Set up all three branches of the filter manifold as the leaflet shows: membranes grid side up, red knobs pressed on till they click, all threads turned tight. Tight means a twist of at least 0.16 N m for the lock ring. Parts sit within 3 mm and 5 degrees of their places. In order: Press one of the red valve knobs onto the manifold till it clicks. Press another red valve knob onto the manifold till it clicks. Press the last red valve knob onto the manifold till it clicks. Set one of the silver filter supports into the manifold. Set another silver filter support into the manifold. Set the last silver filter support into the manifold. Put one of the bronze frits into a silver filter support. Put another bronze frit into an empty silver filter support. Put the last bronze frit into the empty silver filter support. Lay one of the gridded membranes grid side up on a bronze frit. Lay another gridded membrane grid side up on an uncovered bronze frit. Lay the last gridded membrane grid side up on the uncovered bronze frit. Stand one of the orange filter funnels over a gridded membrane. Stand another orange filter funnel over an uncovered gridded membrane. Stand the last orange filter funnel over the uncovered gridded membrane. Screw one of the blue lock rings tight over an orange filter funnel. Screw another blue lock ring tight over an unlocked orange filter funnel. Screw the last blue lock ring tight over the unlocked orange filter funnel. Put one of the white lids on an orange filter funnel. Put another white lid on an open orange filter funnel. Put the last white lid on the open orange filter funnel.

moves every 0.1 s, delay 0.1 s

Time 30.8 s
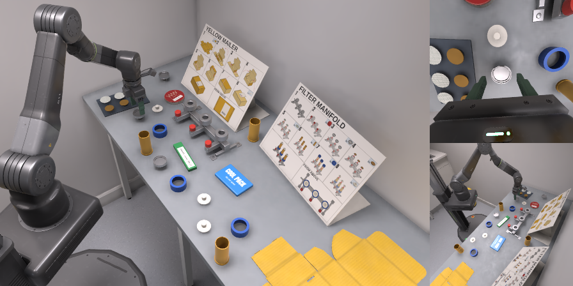C546 R421760554500600500559499419068e389633499

hold
R500499499
hold
R500504499
R500511499
R500514499
R500512499
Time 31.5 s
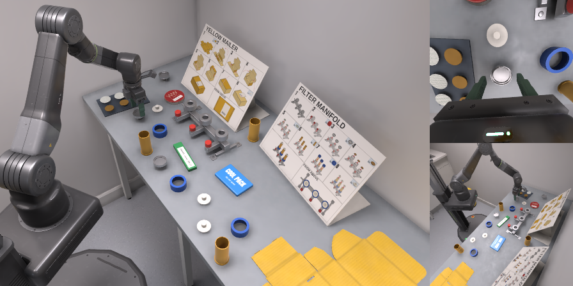C546 R421763554500600500559500419068e390635501

R500507498
R500502499
hold
hold
R500500499501500500480
hold
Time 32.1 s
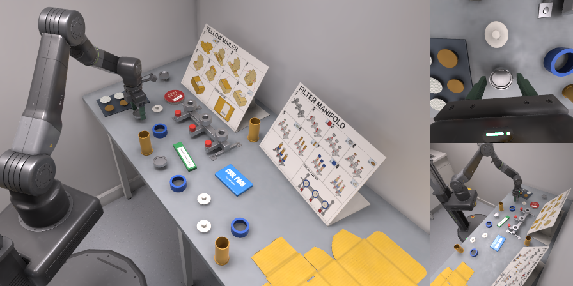C546 R421766554500600500559500419068e390636502

R500499499500500500500
hold
hold
hold
R500494499500500500495
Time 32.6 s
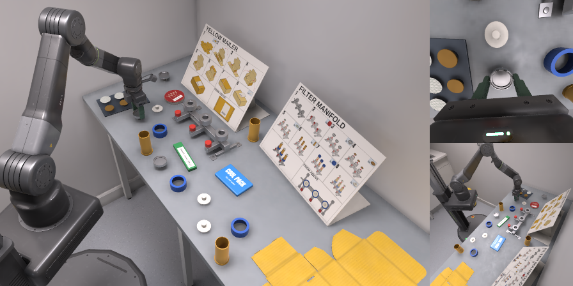C546 R421766554500600500559500419051e390636502

R501486498
R510477494
R523470488
R534470483
R542476479
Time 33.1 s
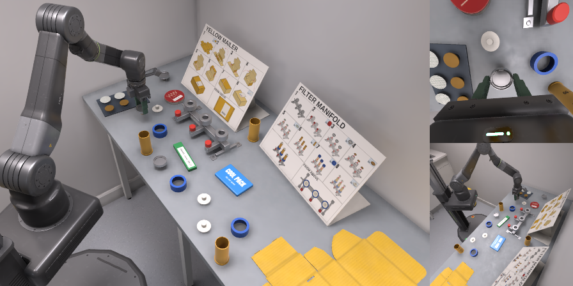C546 R430754549500600500559500419051e394630494

R546483477
R547487476
R547490475
R547491475
R547491476
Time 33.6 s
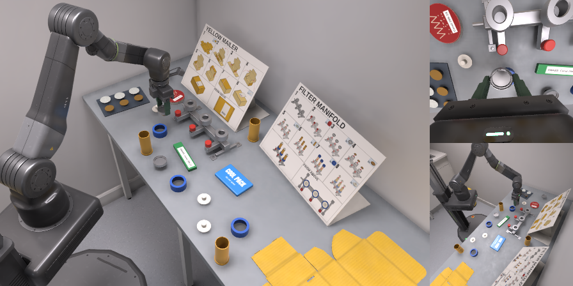C546 R456747537500600500559500419051e407628486

R547491476
R547491476
R547491476
R546491476
R546492476
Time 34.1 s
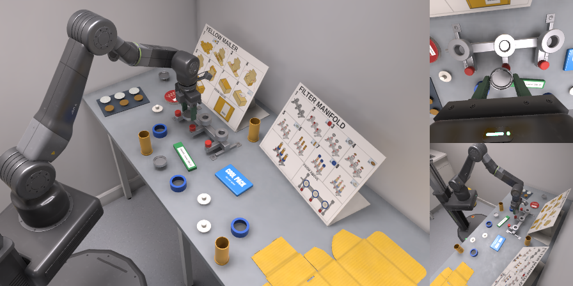C546 R482743524500600500559500419051e421630479

R546492476
R546493477
R541495479
R533498483
R521501488
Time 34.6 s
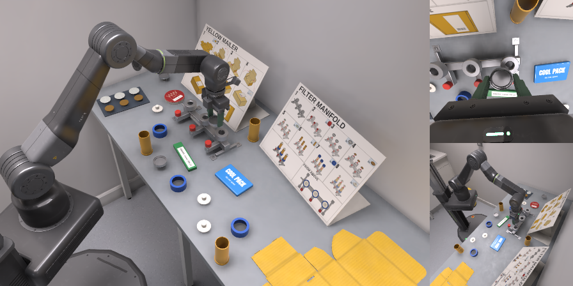C546 R505741513500600500559500419051e434637474

R510503494
R503503498
hold
hold
hold
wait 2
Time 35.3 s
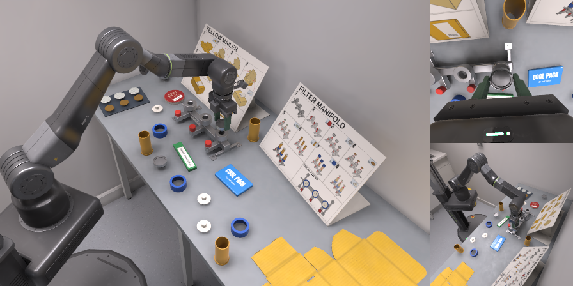C546 R509742511500600500559500419051e436639474

R498498500
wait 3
R498506499
R498513499
R499516500
R499516500
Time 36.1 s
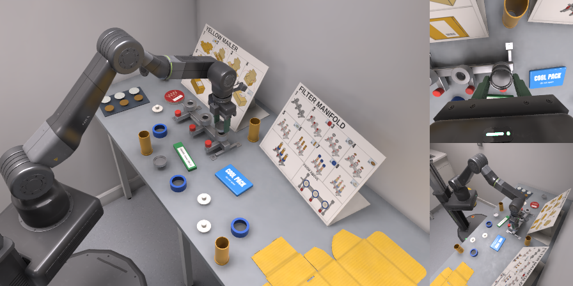C546 R508746511500600500559500419051e436640475

R498513499
R498507499
R499502499
R499500500
hold
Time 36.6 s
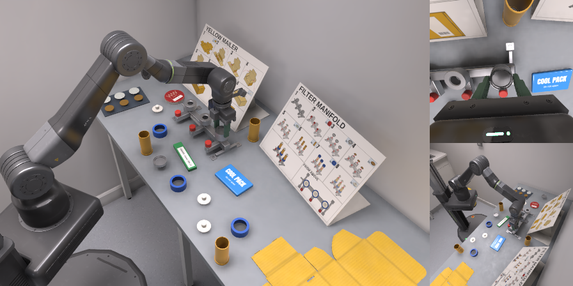C546 R508751511500600500559500419051e438642476

hold
R499499499500500500517
hold
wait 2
R498498500
R497491499
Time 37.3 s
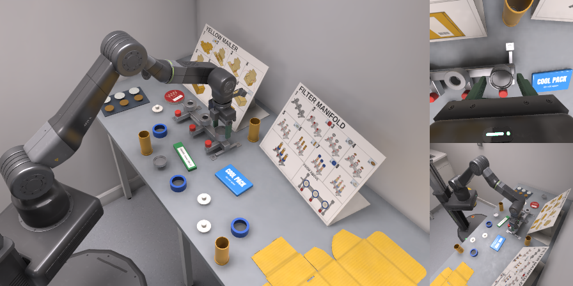C546 R508751511500600500559500419068e438643476

R494485497
R481484491
R465489486
R455495481
R451501478
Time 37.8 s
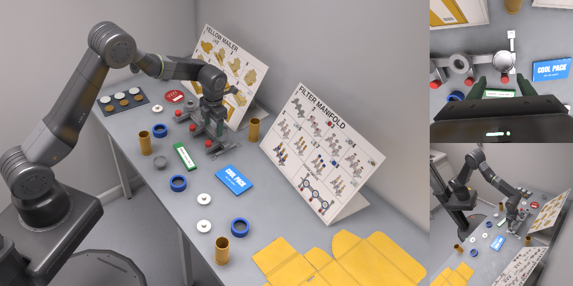C546 R498745507500600500559500419068e432634473

R450505478
R449507478
R450508478
R450509478
R451511479
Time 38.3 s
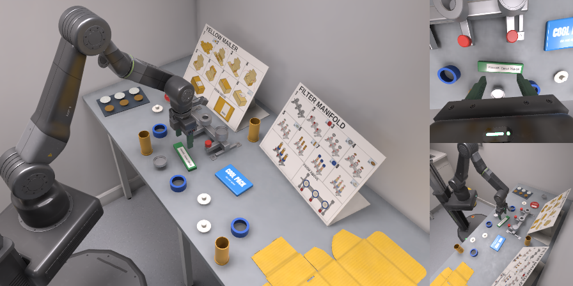C546 R468750493500600500559500419068e417619466

R453514480
R461517483
R472517488
R485515493
R494510497
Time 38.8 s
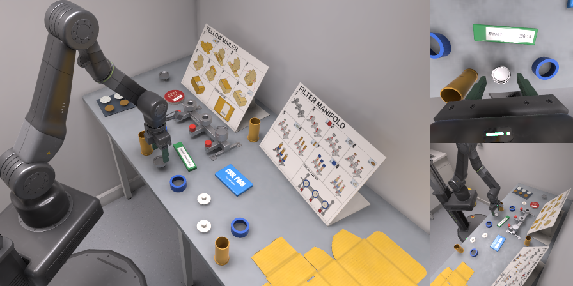C546 R451758486500600500559500419068e412617467

R498505499
hold
hold
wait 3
R500499499
hold
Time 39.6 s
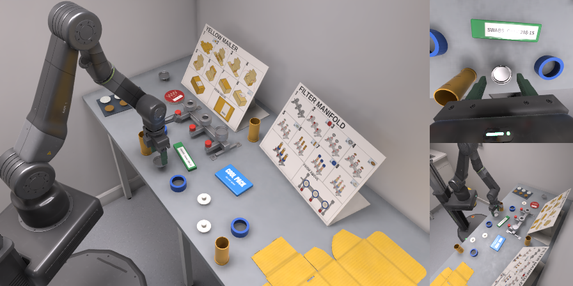C546 R450760485500600500559500419068e413618469

hold
hold
R499507500
R499514499
R499514499
R499510499
